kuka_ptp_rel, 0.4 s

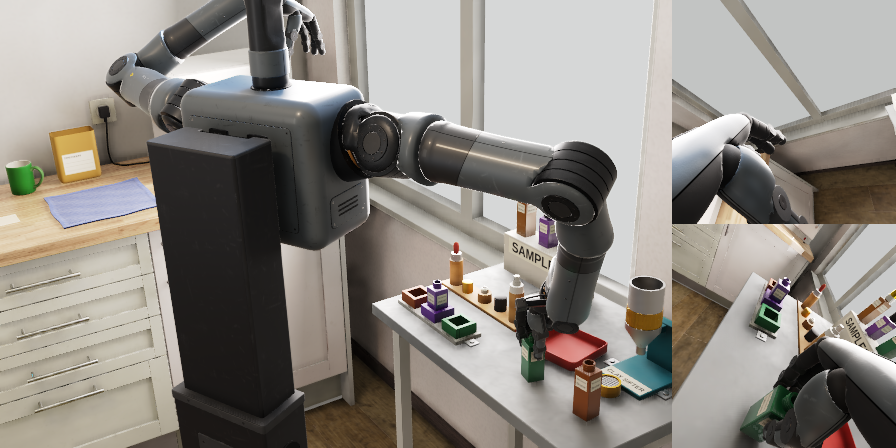R joints -20 92 -40 110 -17 12 65, 336 -351 72, 1 1 -100, 69 72 2, 31, tips 16 19 124, 25 67 126, 6 67 125, -13 40 67. L joints 42 85 -1 129 85 -97 51, 488 274 566, 0 0 -100, -100 0 0, 96, tips 17 13 122, 29 -106 123, 6 -107 125, -18 -107 121. Torso joints 838. Camera -948 -857 898, 74 55 -38, 58 -82 -6

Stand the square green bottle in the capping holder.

R: PTP_REL {A1 -0.35, A2 3.95, A3 2.21, A4 10.18, A5 5.47, A6 -13.36, A7 6.72}
R: GRIP(13.8)
R: SET_thumb({thumb_x 3.0, thumb_y 29.4, thumb_z -7.7})
R: SET_index({index_x -1.2, index_y -14.1, index_z -5.4})
R: SET_middle({middle_x 0.0, middle_y -8.2, middle_z -5.2})
R: SET_ring({ring_x 0.0, ring_y 0.0, ring_z -3.1})
L: PTP_REL {A1 0.17, A2 -0.06, A3 -0.27, A4 -0.14, A5 -0.10, A6 0.04, A7 -0.06}
